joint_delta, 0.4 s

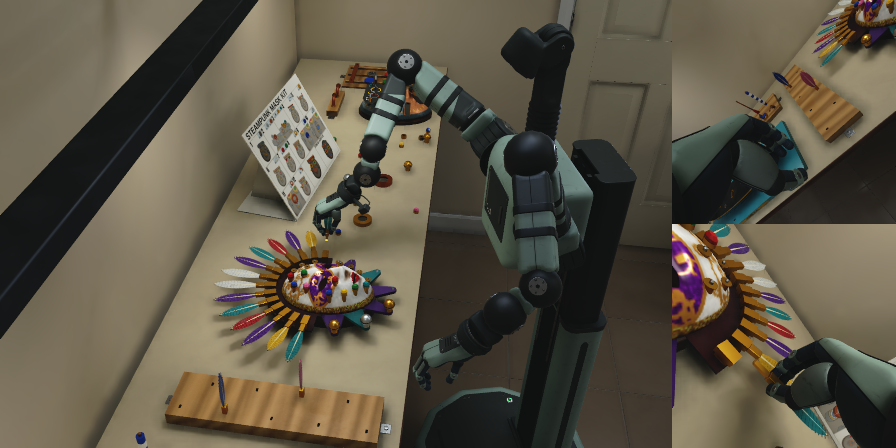R joints 131 34 28 123 38 28 -7, 497 -233 91, 4 1 -100, 99 -15 4, 4, tips 12 31 104, 19 48 105, 5 49 105, -8 36 47. L joints 159 9 -70 123 -57 -18 -48, 353 437 241, 0 1 -100, -98 18 0, 27, tips 13 -20 104, 18 -58 105, 3 -59 105, -10 -59 102. Torso joints 768. Base. Camera 615 1317 1249, -7 -80 -59, -99 10 -1

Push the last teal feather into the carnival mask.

R441501500480477544488496t502515495i499493497m500493497r500500500 L501500500501500499500499t500500500i500500500m500500500r500500501 B500500500
